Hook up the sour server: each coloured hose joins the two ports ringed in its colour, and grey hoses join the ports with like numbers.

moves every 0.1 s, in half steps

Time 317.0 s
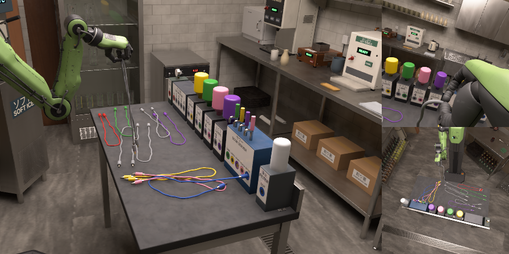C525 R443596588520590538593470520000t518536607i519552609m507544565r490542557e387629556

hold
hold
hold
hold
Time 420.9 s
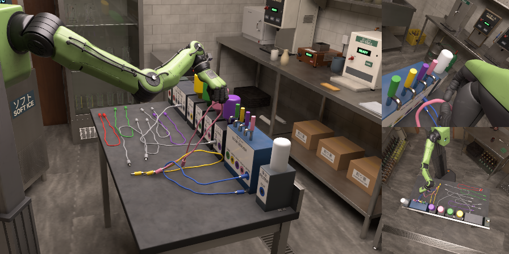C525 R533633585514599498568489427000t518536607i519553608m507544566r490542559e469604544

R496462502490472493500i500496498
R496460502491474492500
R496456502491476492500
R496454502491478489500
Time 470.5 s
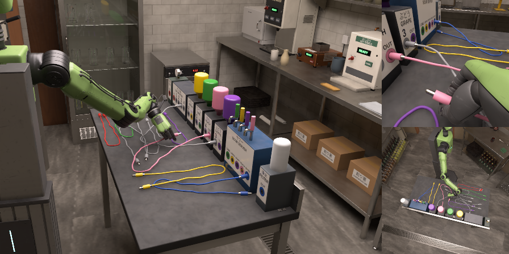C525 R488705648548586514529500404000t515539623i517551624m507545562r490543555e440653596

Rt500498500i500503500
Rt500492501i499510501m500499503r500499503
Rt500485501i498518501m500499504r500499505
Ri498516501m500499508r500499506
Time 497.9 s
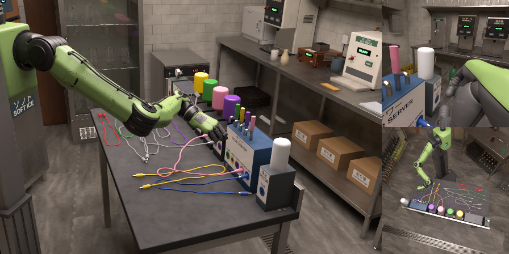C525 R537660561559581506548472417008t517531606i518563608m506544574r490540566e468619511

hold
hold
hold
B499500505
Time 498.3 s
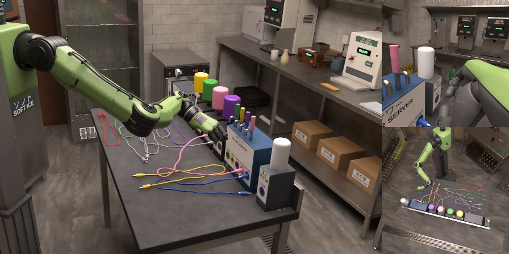C525 R537661561559581506548472417008t517531606i518563608m506544574r490540566e468619512

B497500519
R499500502 B495500537
R498498503 B493500551
B492500558
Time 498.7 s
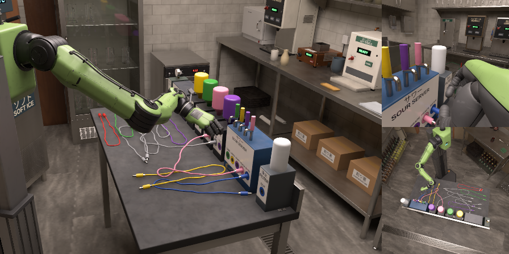C525 R532661577558581512556472422008t517531606i518563608m506544574r490540566e469620521

B492500557
B493500548
B495500533
B498500514
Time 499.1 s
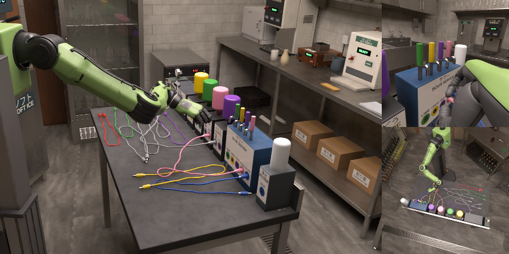C525 R521660600555581520566472431008t517531606i518563608m506544574r490540566e467620535

R501502498
hold
hold
hold
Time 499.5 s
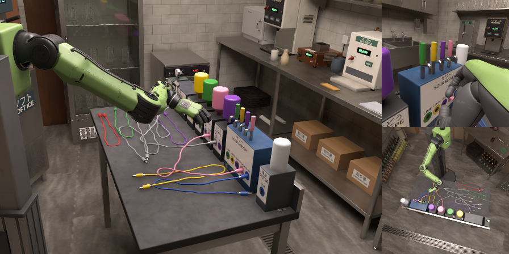C525 R521661600555581520567472431008t517531606i518563608m506544574r490540566e467620535

hold
hold
R501502491495492497500
R504506483490484493500
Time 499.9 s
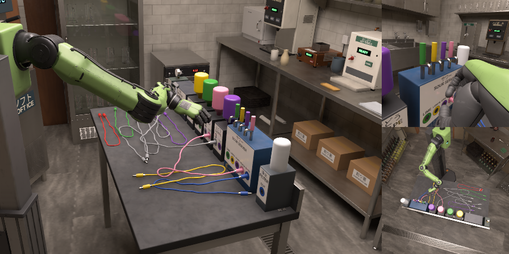C525 R522661599556580520569469435008t517531606i518563608m506544574r490540566e468619534

R503508478487478491500
R499510476484474492500
R495512478483470493500
R493516478479470496500
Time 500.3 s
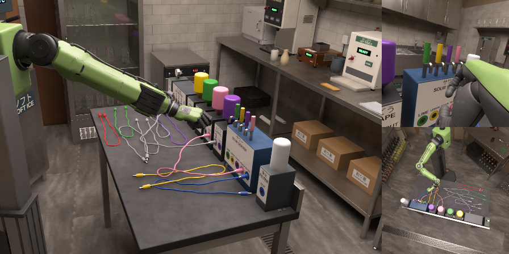C525 R521664593556580522578458455008t517531606i518563608m506544574r490540566e472610527

R490518479478470497500
R488520478479472498500
R488520478477472499500
R488522478476474501500
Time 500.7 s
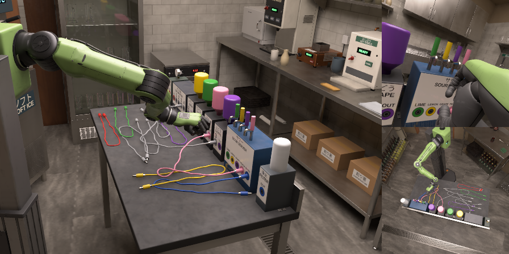C525 R519668588552583520585451481008t517531606i518563608m506544574r490540566e476598525

R487524480474476502500
R489526481472478503500
R489526481469478503500
R492528483471478505500
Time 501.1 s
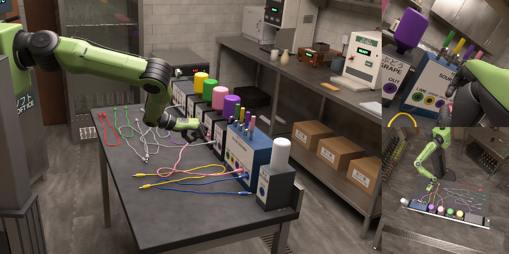C525 R516674584548587510587452507008t517531606i518563608m506544574r490540566e478590527

R502536489476478511500
R513544499480476516500
R518546505487474520500
R520544506492474523500
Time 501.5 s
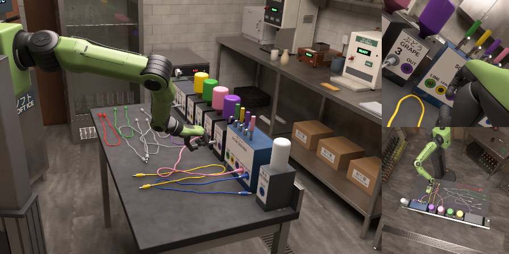C525 R519683583535594507589465529008t517531606i518563608m506544574r490540566e478588528

R519538508493476524500
R517534507495476523500
R516528506497476522500
R512524503499476523500
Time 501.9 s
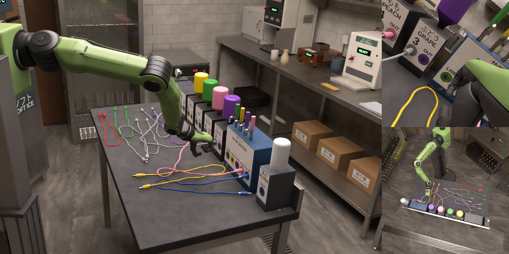C525 R522691584517598508587482546008t517531606i518563608m506544574r490540566e478589527

R512518501501476524500
R508512498502476523500
R505508496502476523500
R504502491502476523500
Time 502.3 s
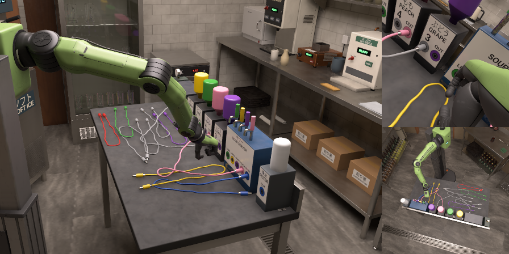C525 R523693584497599510579496561008t517531606i518563608m506544574r490540566e477590526

R502496487503476521500
R498492484505476522500
R496488481505476522500
R494482477505476522500
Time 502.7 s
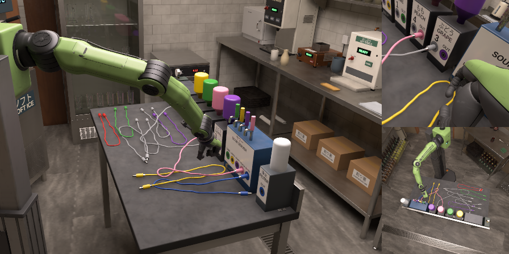C525 R522691580479597511566506575008t517531606i518563608m506544574r490540566e477591525

R490478472504474519500
R487474470504472519500
R485470464507472519500
R482468459507470519500
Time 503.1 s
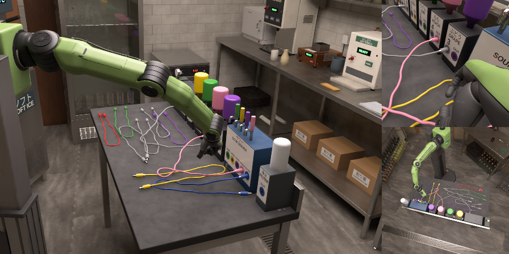C525 R519685572464593509548510587008t517531606i518563608m506544574r490540566e477592524

R478472457506468513500
R477480456506466506500
R477492456504466501500
R475504457503466495500
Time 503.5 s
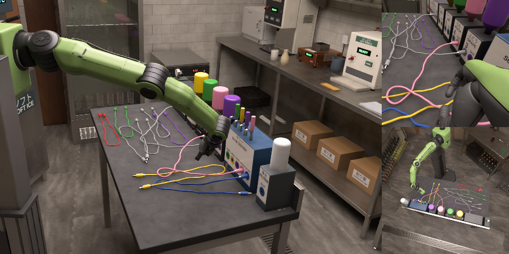C525 R514682562460591502524508597008t517531606i518563608m506544574r490540566e476593522

R475512457501464491500
R476518460501466488500
R479538467499476483500
R481556475499488480500
